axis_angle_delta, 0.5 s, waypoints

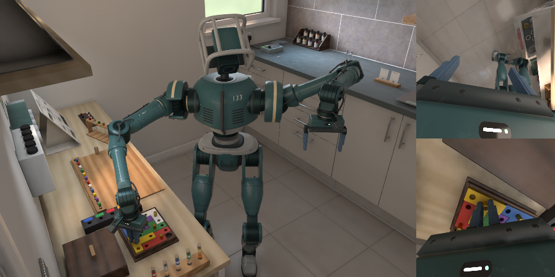R 569 -300 53, 0 -2 -100, -18 -98 2, 12. L 345 380 355, 0 0 -100, 0 -100 0, 110. Base. Camera 1408 141 1013, -85 -14 -51, -14 99 -4

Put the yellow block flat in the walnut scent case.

right position: 0.0 0.0 -0.6; rotation: 0.74 0.56 0.37 0.3; gripper: 0.0
left position: 0.0 0.0 0.0
base: 0.0 0.0 0.0
